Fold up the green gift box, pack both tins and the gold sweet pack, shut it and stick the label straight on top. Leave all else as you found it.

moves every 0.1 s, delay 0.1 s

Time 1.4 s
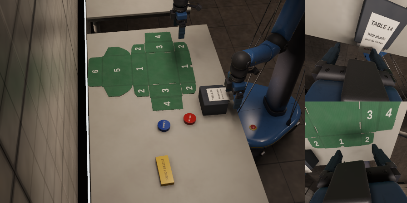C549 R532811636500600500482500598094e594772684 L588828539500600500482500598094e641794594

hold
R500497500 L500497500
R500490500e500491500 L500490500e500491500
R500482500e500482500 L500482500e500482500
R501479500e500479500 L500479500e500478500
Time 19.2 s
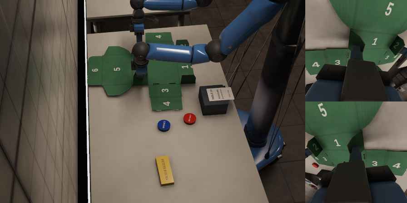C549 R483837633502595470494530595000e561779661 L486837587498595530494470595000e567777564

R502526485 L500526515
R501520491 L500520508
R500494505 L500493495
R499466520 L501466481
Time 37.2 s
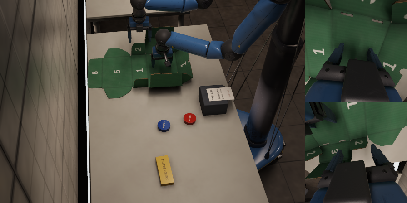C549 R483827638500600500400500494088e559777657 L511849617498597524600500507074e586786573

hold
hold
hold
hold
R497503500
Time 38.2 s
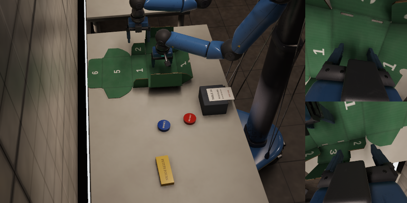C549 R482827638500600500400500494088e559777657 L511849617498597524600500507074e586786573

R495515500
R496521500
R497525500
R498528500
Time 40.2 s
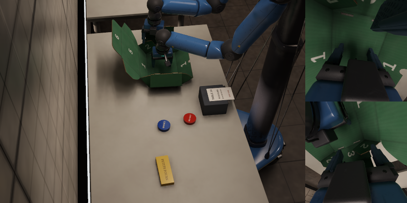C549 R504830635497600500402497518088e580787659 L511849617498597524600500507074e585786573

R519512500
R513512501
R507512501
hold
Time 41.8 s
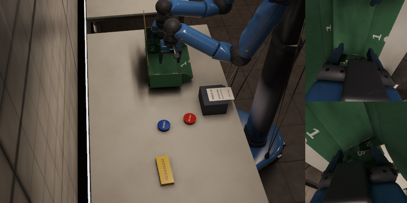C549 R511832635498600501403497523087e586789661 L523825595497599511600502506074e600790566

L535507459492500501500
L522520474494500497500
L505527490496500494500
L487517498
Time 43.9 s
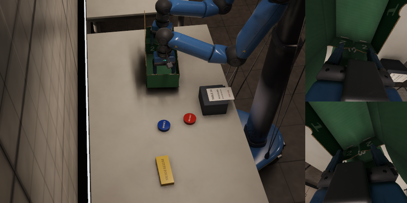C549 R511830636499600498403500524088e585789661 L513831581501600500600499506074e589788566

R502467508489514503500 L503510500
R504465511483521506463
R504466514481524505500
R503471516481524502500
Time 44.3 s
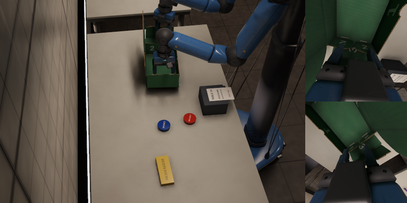C549 R513815640489597477413502550048e591790666 L513831581501600500600499506074e589788566

R501481518481524499500
R499490520480524497500
R498496522480524496500
R498501523481524495500
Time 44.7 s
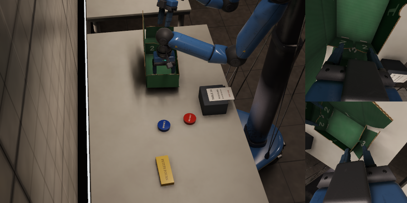C549 R513809649479587455438524574040e597791669 L513831581501600500600499506074e589788566

R497505522481524494500
R495509521481523494500
R492518516480522493500
R490527511480522491500
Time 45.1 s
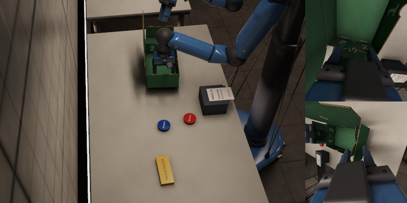C549 R511813658468573439469553579040e603792670 L513831581501600500600499506074e589788566

R487536506480521490500
R486541500481519491500
R492531488488512494500
R498516476
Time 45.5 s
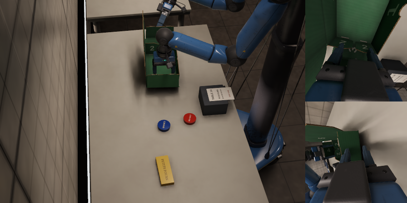C549 R507828658460560431497575567040e605792669 L513831581501600500600499506074e589788566

R500509471
R501508471
R501503478504500500500
R500498484508500500500
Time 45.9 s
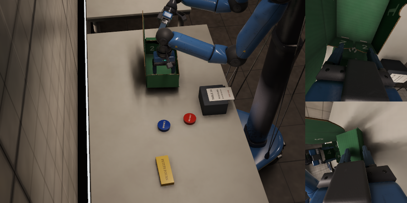C549 R507831647459562433498573568040e608792668 L513831581501600500600499506074e589788566

R500496485511500501500
R500497483512499500500
R500498483514499500500
R499500484517500500500
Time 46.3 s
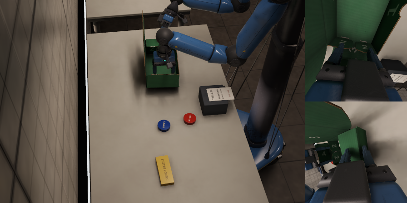C549 R507829640459573445497559580040e611792668 L513831581501600500600499506074e589788566

R499502488519500501500
R499504492519500501500
R499507496519500500500
R499510498519500500500
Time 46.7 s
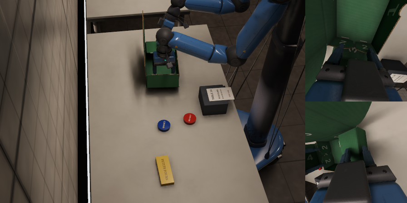C549 R507831636458585468497534594040e609792669 L513831581500600500600500506074e589788566

R500515499517500500500
R500520499514500500500
R499522499512499500500
R499521500510499500500
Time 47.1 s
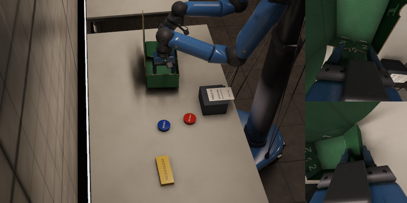C549 R507838635458590488497512599040e607792668 L513831581501600500600499506074e589788566

R500519500506500500500
R500515500503501500500
R500509500502500500500
hold
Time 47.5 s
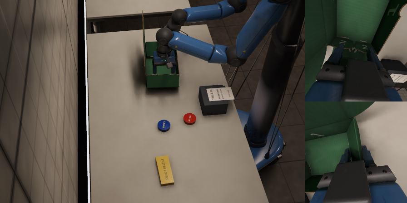C549 R507844635458590494497506600040e606792668 L513831581501600500600499506074e589788566

hold
hold
R498502510506500500472
R497503517511500500500
R497502514508500500500
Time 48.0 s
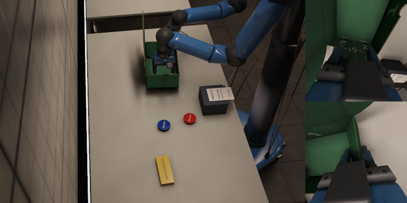C549 R507845637458591498496500600041e606792668 L513831581500600500600500506074e589788566

R498502507
hold
R497501504
R497501504
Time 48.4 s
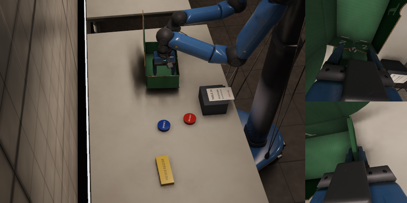C549 R507846639458591502497497600016e606792668 L513831581500600501600499506074e590788566

R498502504502500501500
R498507504
R498512503
R498518503
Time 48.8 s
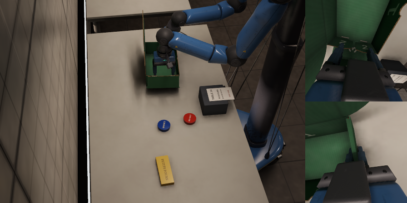C549 R507846639458591502497496600015e605792668 L513831581500600501600500506074e589788566

R498523503
R498522503
hold
hold
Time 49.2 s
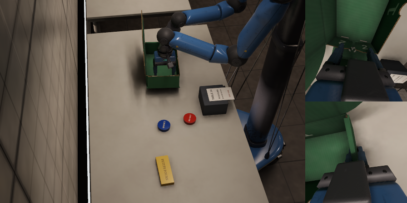C549 R507847639459591503498496600015e605792667 L514831581500600500600500506073e589788566

hold
hold
hold
R498511502 L501508500500500500467
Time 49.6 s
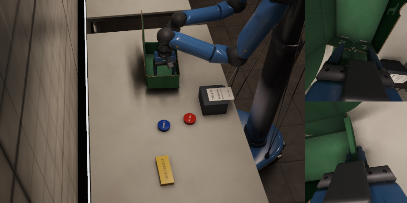C549 R507847639459591503498496600015e605792667 L514831581500600500600500506073e589788566

R497504502 L501503499
R497503502 L501492499501497500500
L502480498504492501500
R499503501 L503473498509484503500
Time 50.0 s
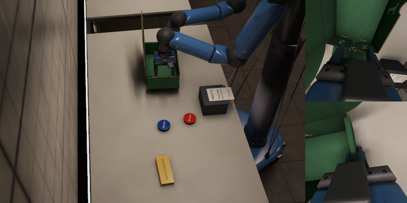C549 R507847639459591502497496600015e605792668 L514829580500600502600500510054e590788565

L504473497513477503500
L504473496514474503500
L502474495515474503500
L502478493515474502500
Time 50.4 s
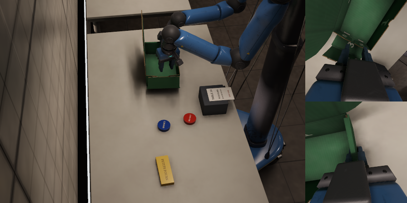C549 R507847639459591502497496600015e605792668 L515816579491598520590500543040e595789562

L502482489516475500500
L501489484517475498500
L500495479518476497500
L500499476518477497500
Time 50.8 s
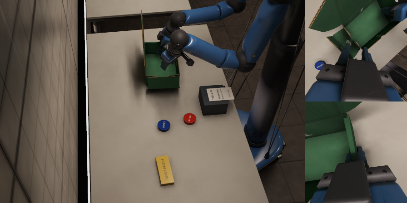C549 R507847639459591502497496600015e605792667 L516809573480590538567484573040e600790558

L499502474519477496500
L499505474519477495500
L497509477519477495500
L494518483519478494500
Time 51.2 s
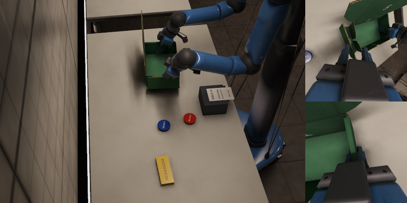C549 R507847639459591502497496600015e605792667 L516810561469578554537457583040e605791556

L491528490520479493500
L488537496521480492500
L487540501519482492500
L491529514511489495500
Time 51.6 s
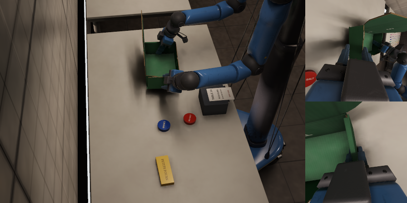C549 R507847640459591502497496600015e605792667 L512824558458563565505430571040e607791556

R499503501 L496515527503496499500
L498509533
L499508532499500500500
L500502525496500500500
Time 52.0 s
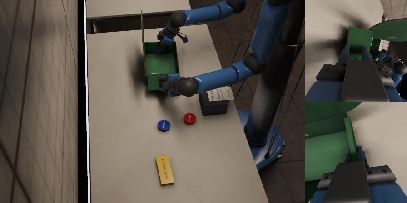C549 R507847640459591503497496600015e605792668 L509830568455560566499426567040e610792559

L501502524493501498500
L501504525492501498500
L501506526491501498500
L501510526488502497500
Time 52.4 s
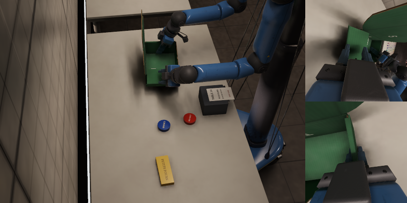C549 R507847640459591502497496600015e605792668 L509826575453568556499436576039e614792560

L501513524485502496500
L501516518484501497500
L501518513483501497500
L501520508482501497500
